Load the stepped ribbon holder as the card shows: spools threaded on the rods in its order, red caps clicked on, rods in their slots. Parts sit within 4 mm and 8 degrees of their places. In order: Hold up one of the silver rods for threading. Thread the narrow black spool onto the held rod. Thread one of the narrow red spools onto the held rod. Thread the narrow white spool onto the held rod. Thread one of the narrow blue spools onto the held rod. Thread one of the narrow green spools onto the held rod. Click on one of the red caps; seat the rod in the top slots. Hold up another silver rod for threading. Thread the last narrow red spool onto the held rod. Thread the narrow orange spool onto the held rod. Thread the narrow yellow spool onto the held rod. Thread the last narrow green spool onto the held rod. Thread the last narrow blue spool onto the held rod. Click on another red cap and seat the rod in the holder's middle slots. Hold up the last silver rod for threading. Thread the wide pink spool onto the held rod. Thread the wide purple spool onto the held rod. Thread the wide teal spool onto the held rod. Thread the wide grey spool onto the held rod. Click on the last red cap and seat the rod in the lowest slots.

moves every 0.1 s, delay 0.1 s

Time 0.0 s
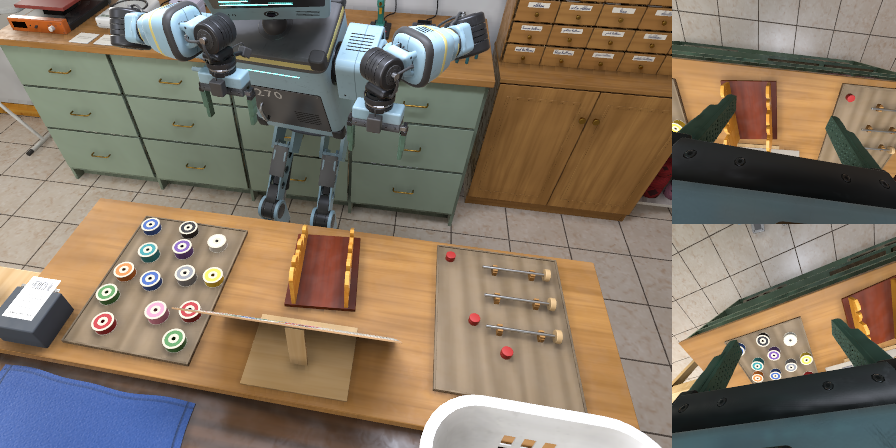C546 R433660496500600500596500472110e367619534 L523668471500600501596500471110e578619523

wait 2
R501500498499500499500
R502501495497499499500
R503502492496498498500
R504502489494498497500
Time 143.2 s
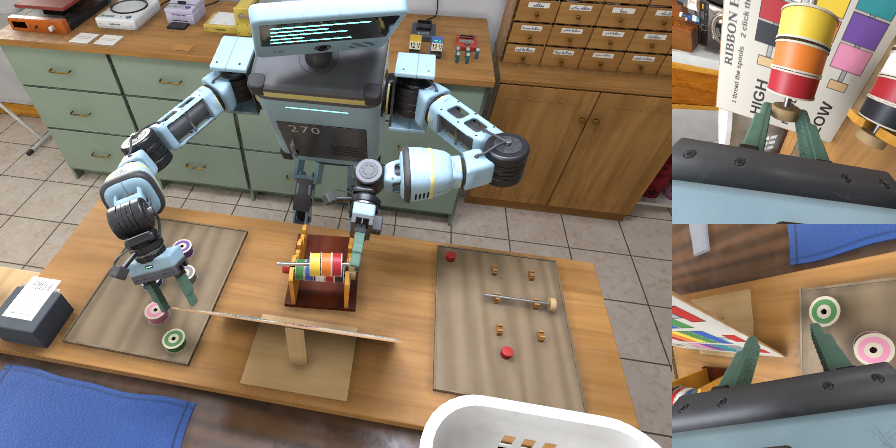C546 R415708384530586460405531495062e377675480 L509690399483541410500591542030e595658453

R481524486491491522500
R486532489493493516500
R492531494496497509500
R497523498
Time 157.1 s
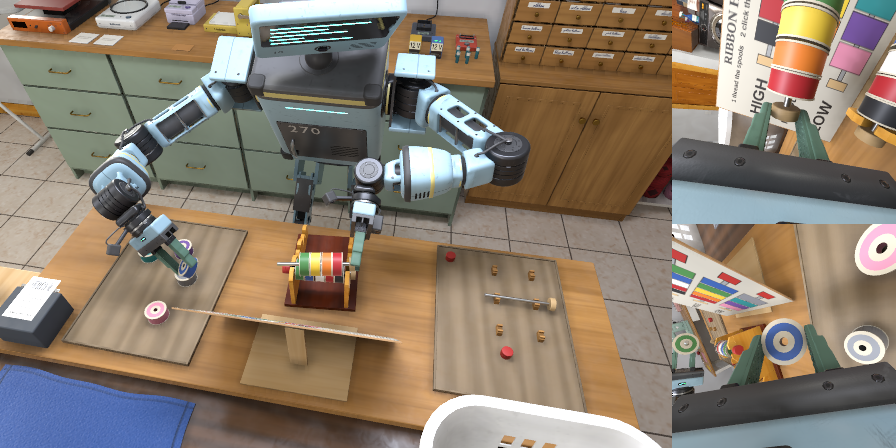C546 R416706410565569470432571516049e362687500 L509691399483541410500591542030e595658453

R537478486512513474500 L498500500
R538479486513513474500 L491500500
R537478485512513475500 L483498500
R538480486511512477500 L478499501
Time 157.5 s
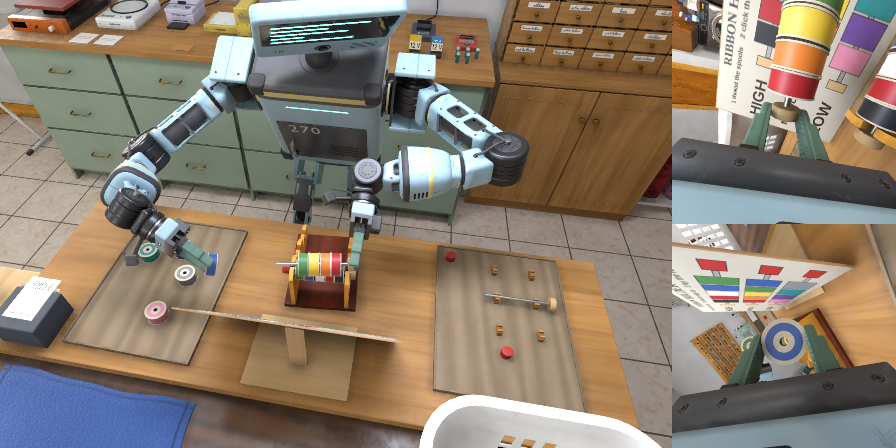C546 R432696405582547467468585542049e368691495 L508691399483541410500591542030e593658452

R537482489510511481500 L478499501
R532489494506507488500 L480499501
R525496498 L484499500
R514500499500500499500 L491500500
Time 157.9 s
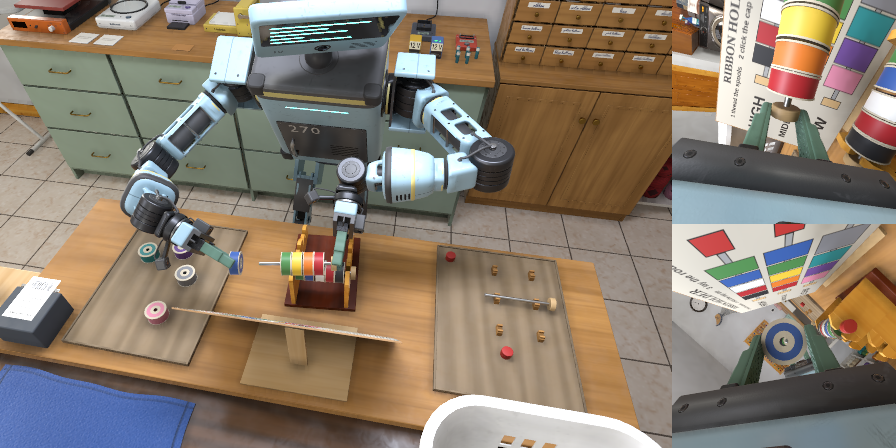C546 R448689400587530460498582557049e373695491 L498690399484541410500591542030e584658447

R505500500
hold
hold
R499500500
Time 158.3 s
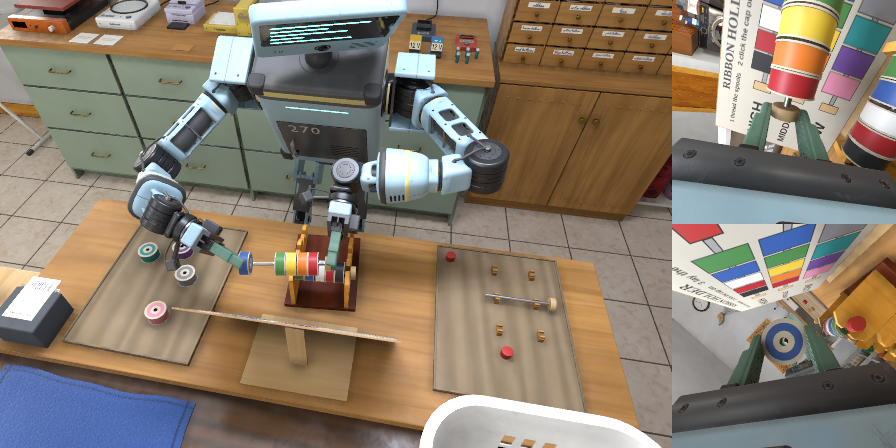C546 R452689400587529460499582557049e374695490 L496690399483541410500591542030e582658447

L498499501
L497499502
L496499502
L495499501
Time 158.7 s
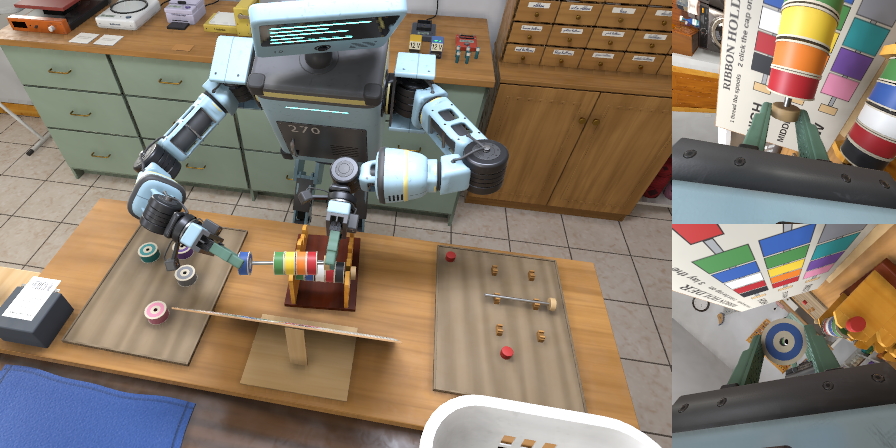C546 R452689400587529460499582557049e374695490 L495690400483541410500591542030e581658446

L495500500
L495500500
L495500500
L496499500
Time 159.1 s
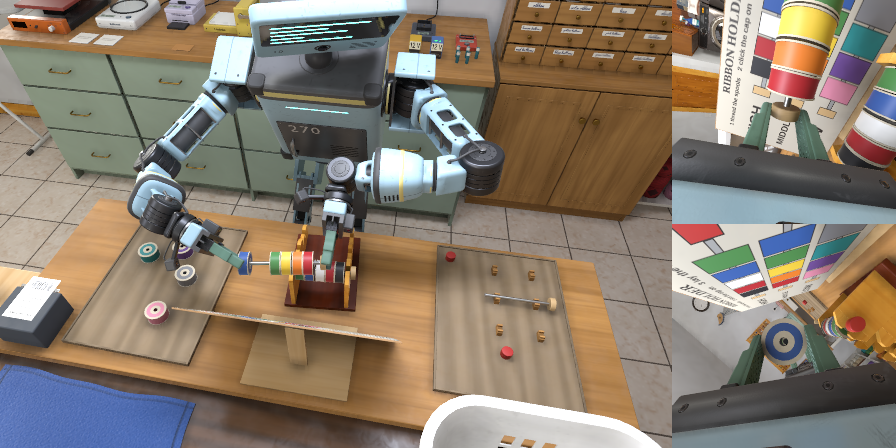C546 R452689400587529460499582557049e374695490 L493690399484541410500591542030e579658446

L497500500
L499500500
hold
hold
hold
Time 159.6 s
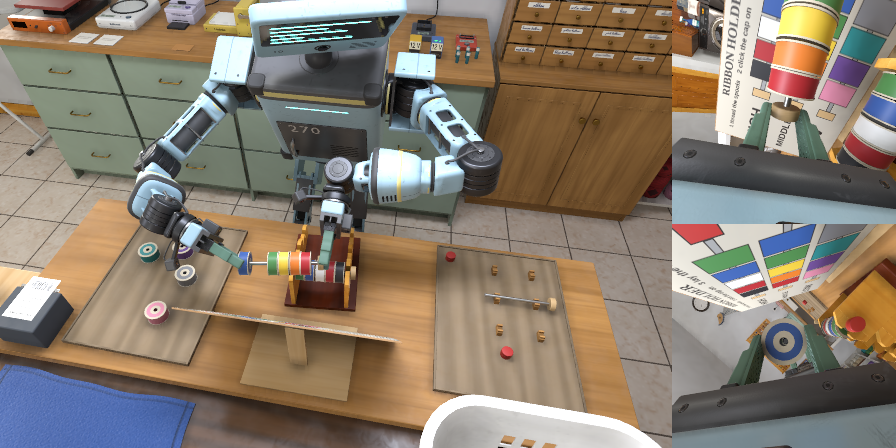C546 R452689400587529460499582557049e374695490 L492690399483541410500591542030e578659445

L490499500
L480499500
L477500500e477498494
L481500500e481497495
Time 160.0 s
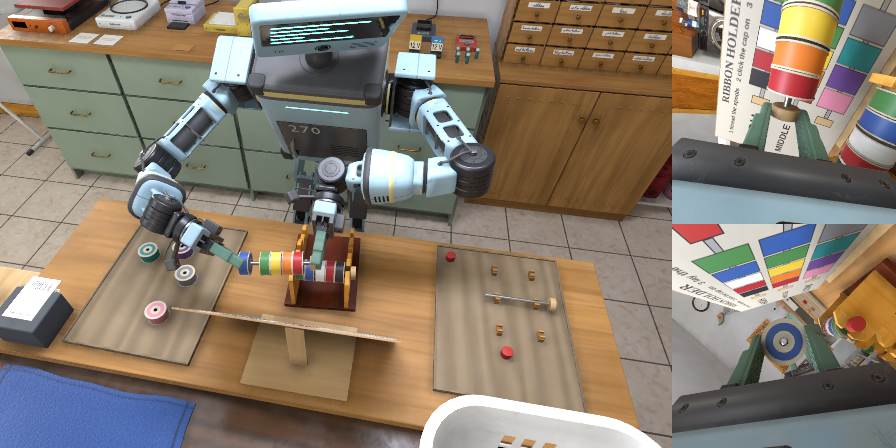C546 R452689400587529460499582557049e374695490 L487690399484541410500591542030e574659444

L489499501
hold
L500498500
hold
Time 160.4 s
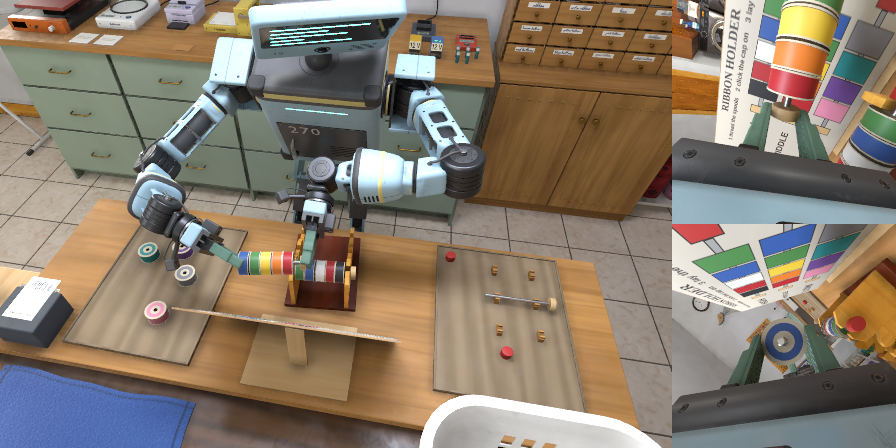C546 R452688400587529460499582557049e374696490 L483690399484541410500591542030e568658442

hold
hold
R500500500500500500513
hold
hold
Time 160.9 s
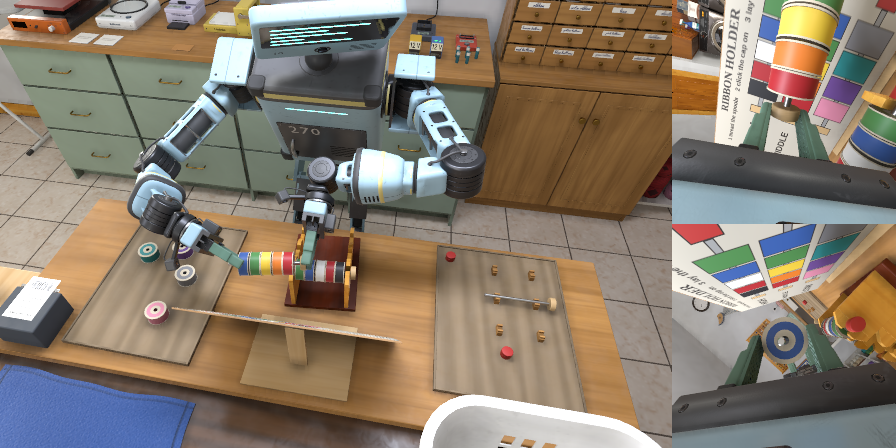C546 R452689400587529460499582557060e374696490 L483690399483541410500591542030e568658442

hold
hold
hold
R490496505 L510500500
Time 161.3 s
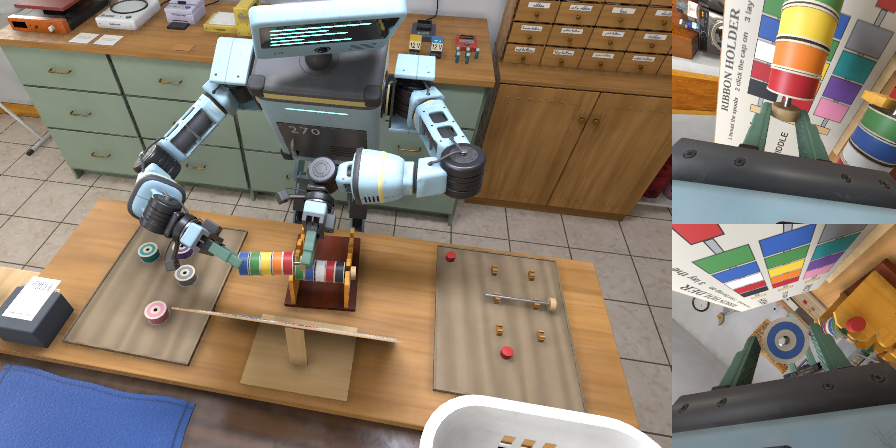C546 R452689400587529460499582557062e374696490 L483690399484541410500591542030e568658442

R479494510499499502482 L521500500
R477497509496496510500 L531500500
R481502505493493518500 L537500499
R488506499491490523500 L539500498500501501500
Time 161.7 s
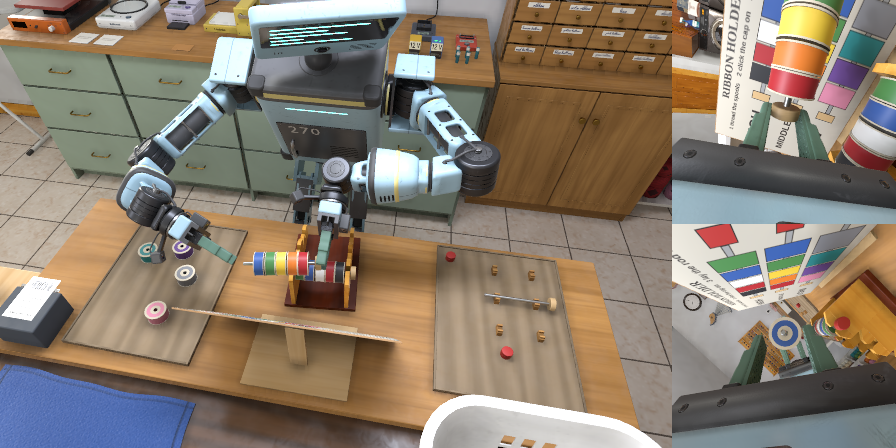C546 R444687403585536462489584553044e370693492 L493690399483541410500591542030e577658445

R494510495490489526500 L537500499e539498518
R498512493489489527500 L529500499e529496515
R497512493489489527500 L520500499
R496513493490489527500 L511502500
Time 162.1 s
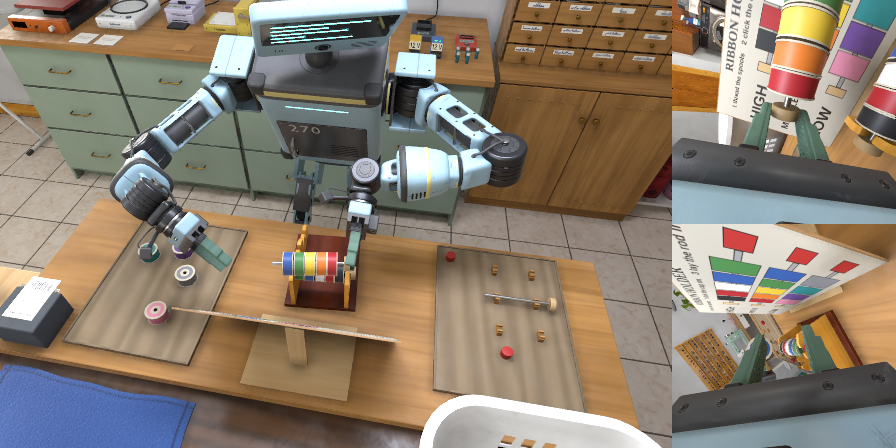C546 R441692401572561467449579534044e371684487 L507690399482541411500591542030e593657452

R496509492489489528500
R497510492489489528500
R496510491489489527500
R496509491490489527500
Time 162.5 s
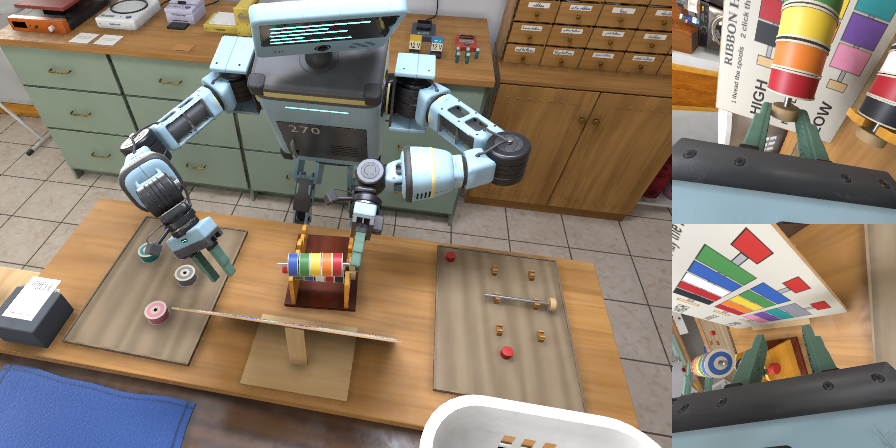C546 R439697397549580465417555511044e375676481 L509691399482541410500591542030e595658453

R495509491490490527500
R496508491489490526500
R496507492490490524500
R497505493492492520500
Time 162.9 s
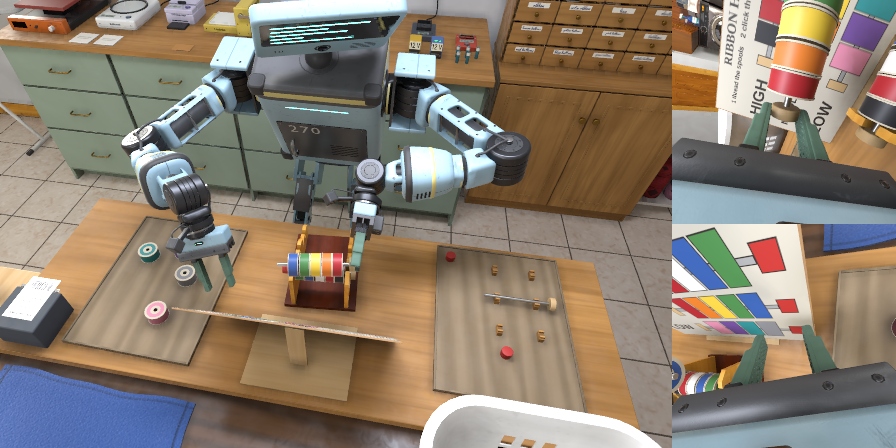C546 R438700393524587458403523492044e379671477 L509691399482541410500591542030e595658453

R498504495494494514500
R499501498497497507500
hold
R500500500
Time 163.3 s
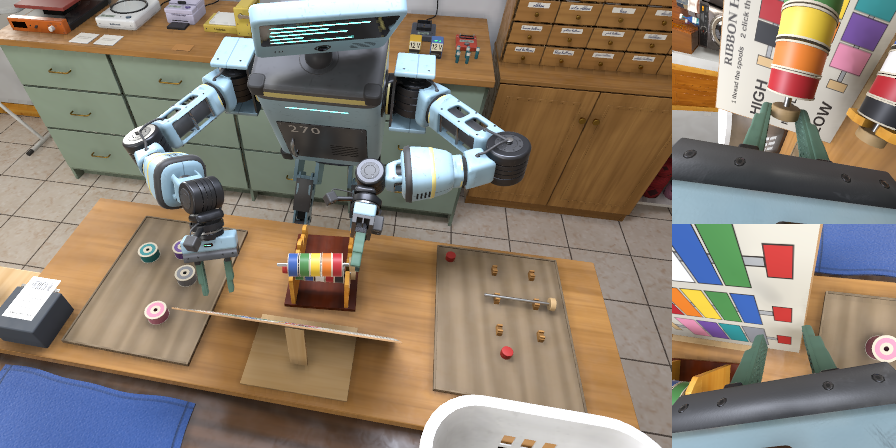C546 R437702391509587451402500481044e381669476 L509691399482541410500591542030e595658453

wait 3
B500501500
B500502500
B500504500
B500506500
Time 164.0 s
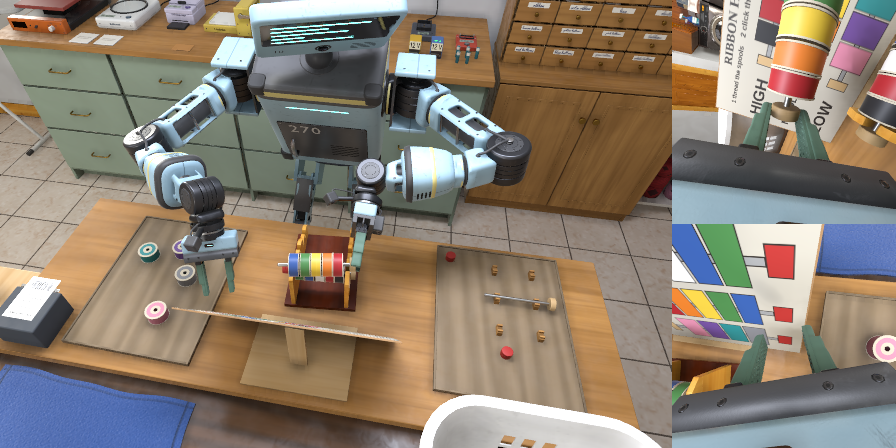C546 R437702391510587451402500482044e382669476 L510691399482541410500591542030e596658453

B499509500
B499511500
B499513500
B499515500
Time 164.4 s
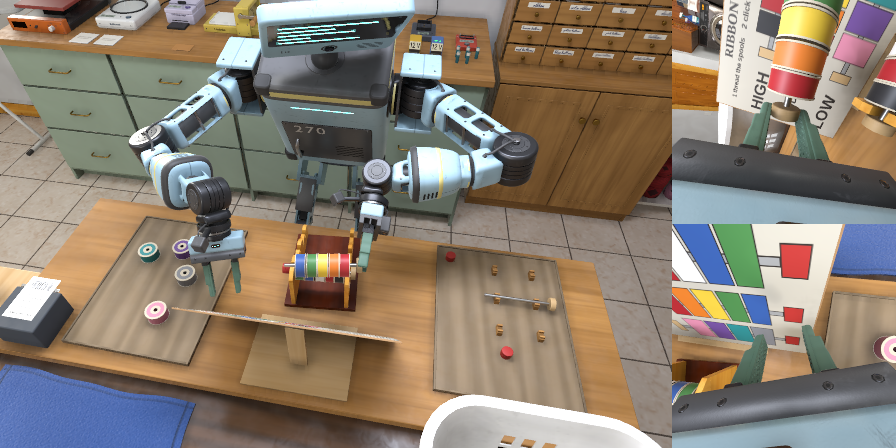C546 R441702391510587451402500482044e385669475 L514691398482541410500591542030e599658453

B499517500
B499519500
B499520500
B499522500
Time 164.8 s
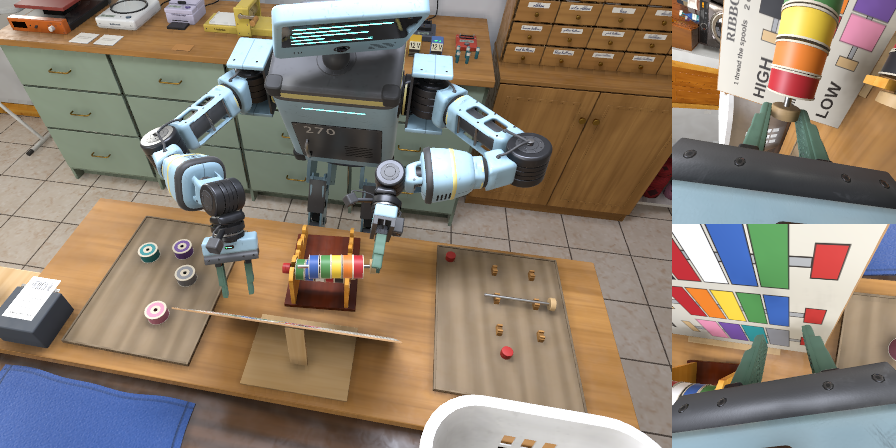C546 R449702390510587451402500482044e392669474 L521691397482541410500591542030e607658452

B498524500
B498526500
B498528500
B498530500
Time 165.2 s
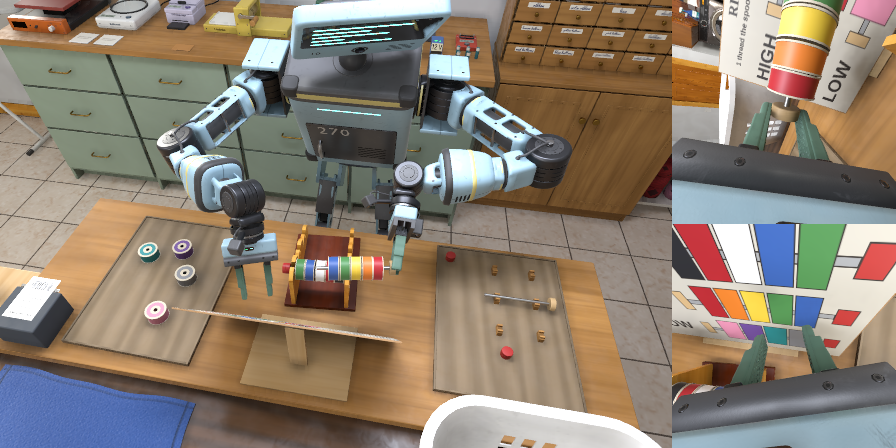C546 R460702389510587451402500482044e403669473 L532691397482541410500591542030e617658451

B498531500
B499532501
B498533501
B498534500
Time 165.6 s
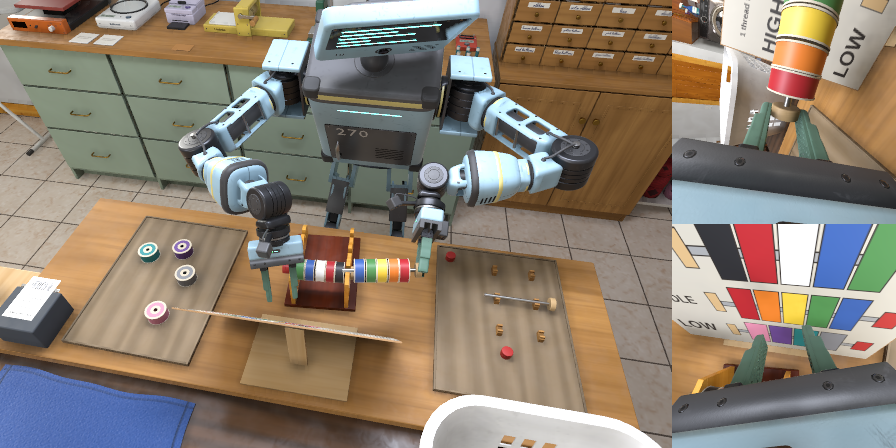C546 R474702387510587451402500481044e416669472 L546691395483541410500591542030e630658450

B498535500
B498536500
B498538500
B498539500
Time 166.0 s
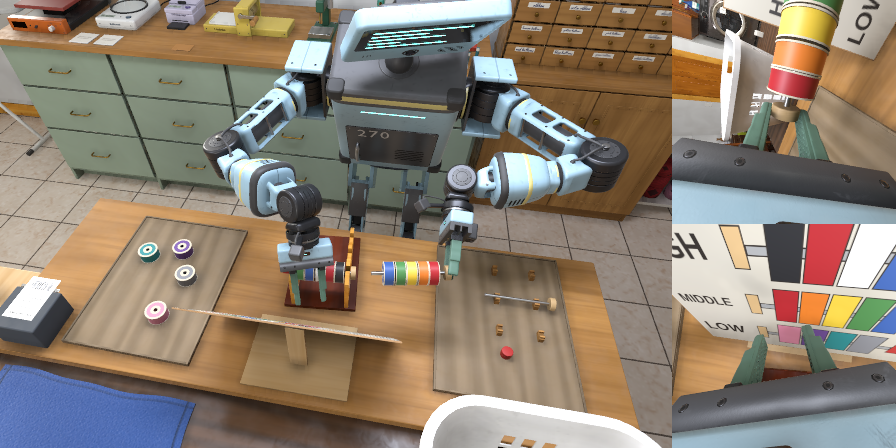C546 R489702386510587451402500481044e432669470 L562691393483541410500591542030e646658448

B497539500
B497539500
B498539500
B498540500
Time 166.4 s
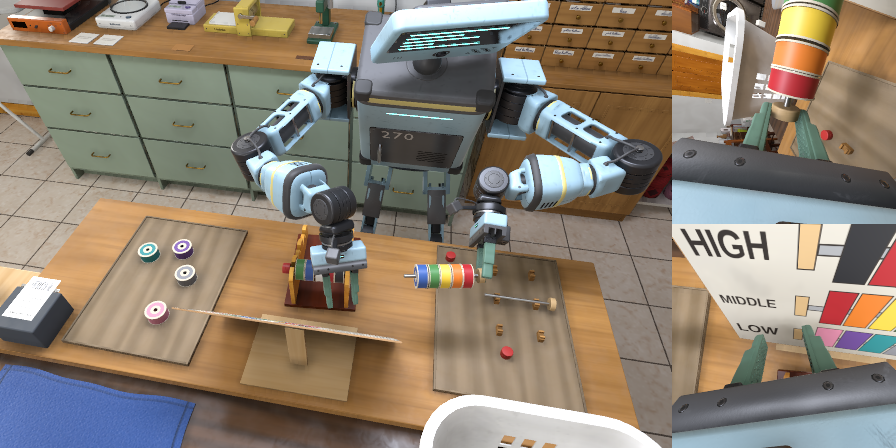C546 R507702384510587451402500481044e449669468 L579690392483541410500591542030e663658446

B497540500
B497540500
B498540500
B498540500
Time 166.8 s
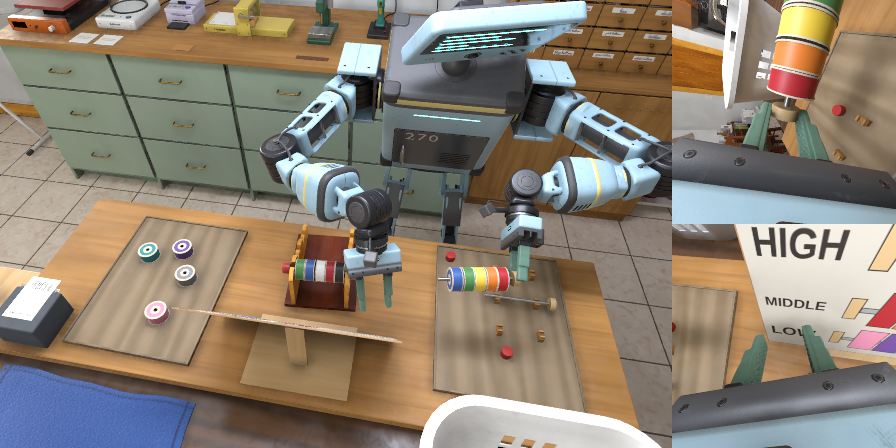C546 R524702382510587451402500481044e466669467 L597690390483541410500591542030e680658445

B498540500
B497539501
B497539501
B498538500
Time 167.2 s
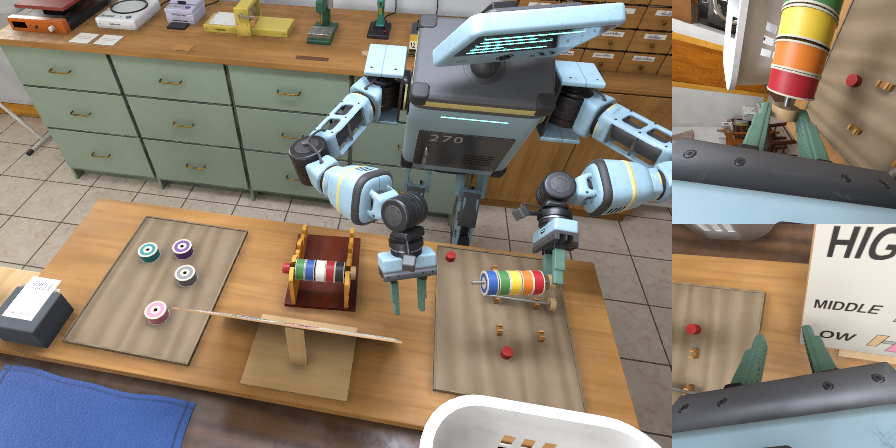C546 R542702380510587451402500481044e484669465 L614691388483541410500591542030e698658443

B498537500
B498536500
B498536500
B498535500
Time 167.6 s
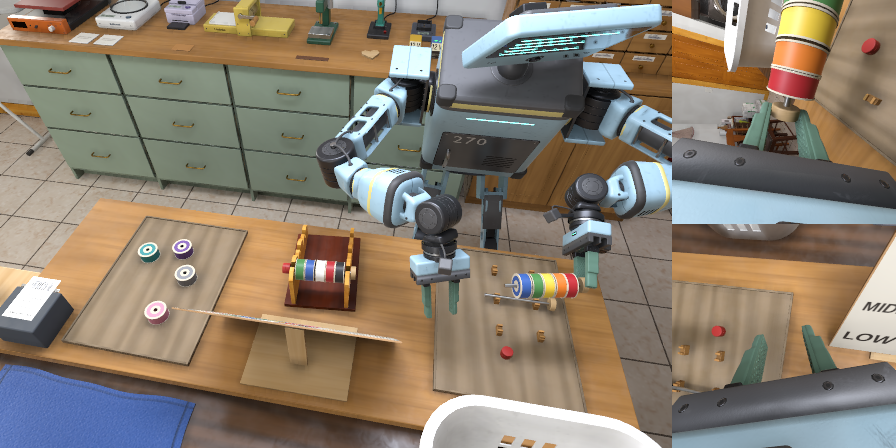C546 R558702378510587451402500481044e500669463 L630691386483541410500591542030e714658441

B498533500
B498531500
B498530500
B498529500
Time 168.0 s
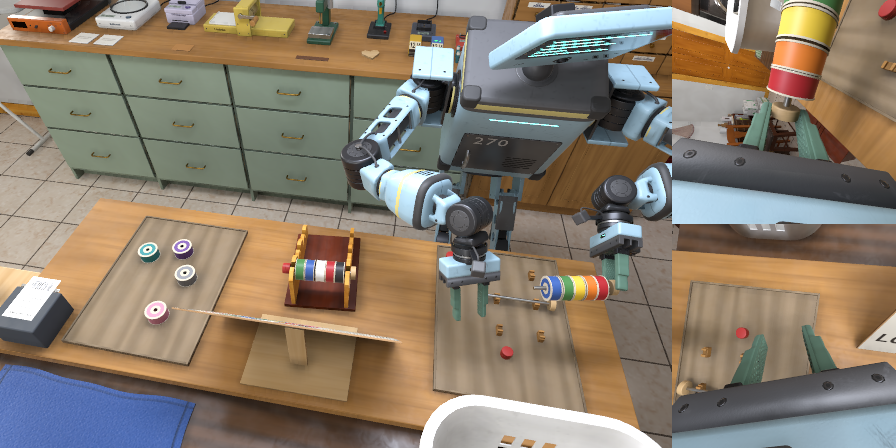C546 R572702377510587451402500481044e515669461 L645691385483541410500591542030e729658440

B498528500
B498526500
B499524500
B499522500
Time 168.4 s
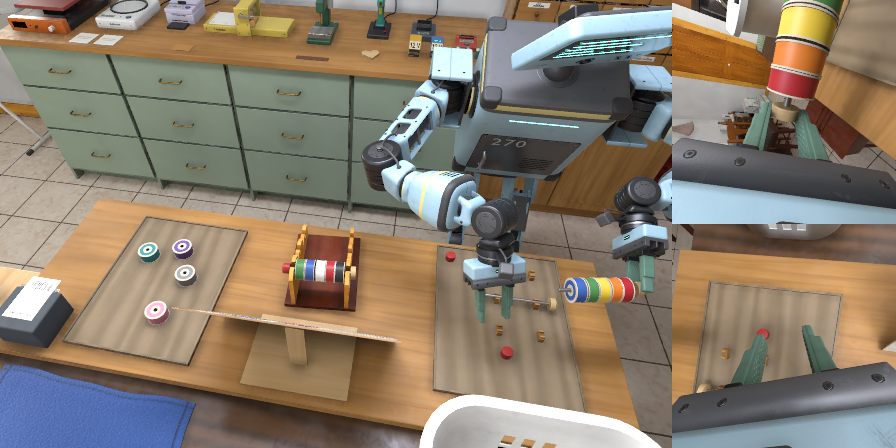C546 R584702376510587451402500481044e527669460 L657691384483541410500591542030e741658439

B499520500
B499519500
B499517500
B499514500
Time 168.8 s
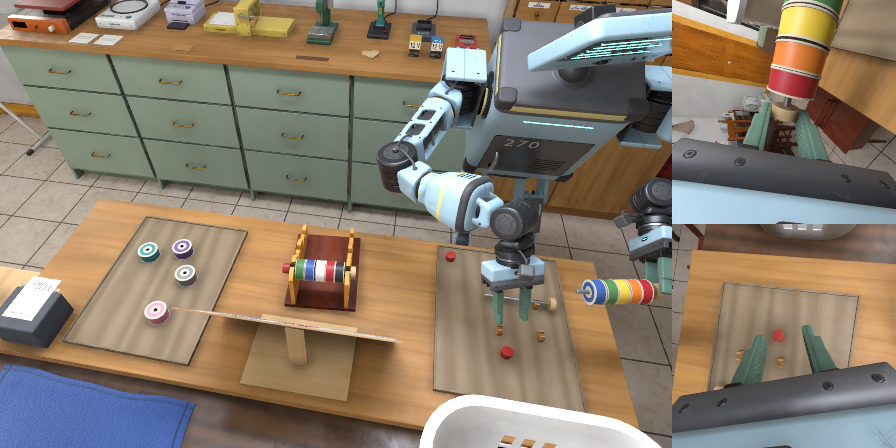C546 R593702375510587451402500481044e536669459 L665691383483541410500591542030e750658438

B499512500
B499510500
B499509500
B500506500
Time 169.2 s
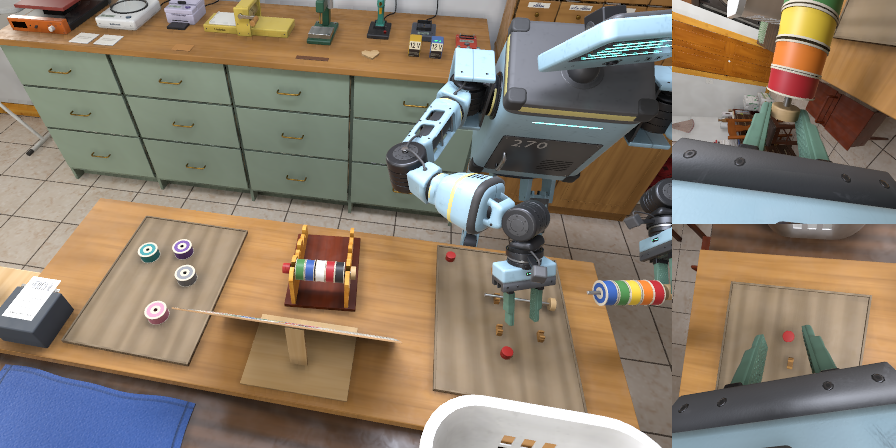C546 R598702375510587451402500481044e542669459 L670691382483541410500591542030e756658437

B500504500
hold
hold
hold
R500513499
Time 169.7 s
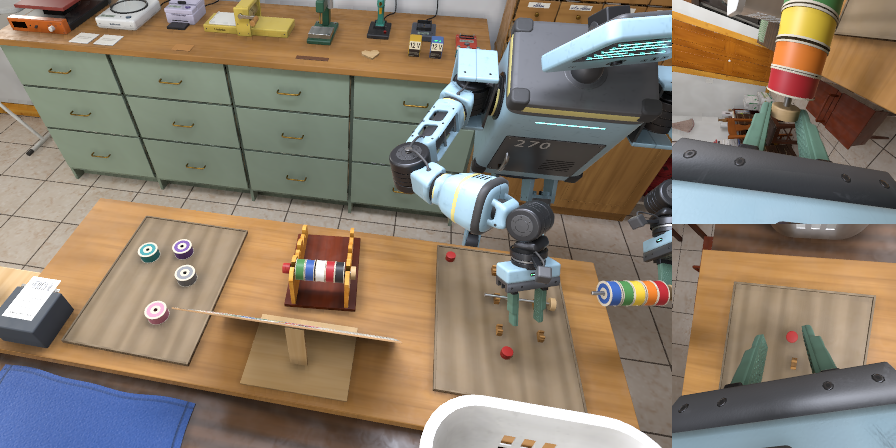C546 R599702374510587451402500481044e544669459 L672691382483541410500591542030e758658437

R500527498
R499539498500499500500
R499544498
R499539498
